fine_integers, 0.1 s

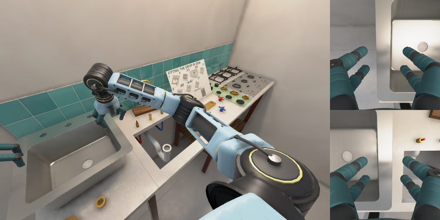R 575 -122 1088, 28 0 -96, 0 -100 0, 56, tips 19 -36 131, 19 36 131, -19 36 131, -19 -36 131. L 577 214 1088, 28 0 -96, 0 -100 0, 57, tips 19 37 131, 19 -36 131, -19 -36 131, -19 36 131. Base. Head -40 39. Camera 121 -55 1459, 60 -49 -63, -64 -77 0
57534,-12245,108818,-31083,-4,-4367,5643,1858,-3616,13110,1857,3647,13121,-1857,3649,13121,-1857,-3646,13121,57670,21434,108776,-31073,50,-4408,5664,1857,3654,13091,1857,-3630,13108,-1857,-3630,13108,-1857,3632,13108,0,0,0,-6904,6823

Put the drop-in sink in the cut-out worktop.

57833,-12108,108351,-31199,-12,-3783,5657,1858,-3636,13111,1857,3690,13117,-1857,3690,13118,-1857,-3687,13118,57916,21489,108497,-31154,44,-4014,5718,1857,3593,13094,1857,-3667,13110,-1857,-3666,13110,-1857,3668,13110,3,-22,-1,-6886,6822
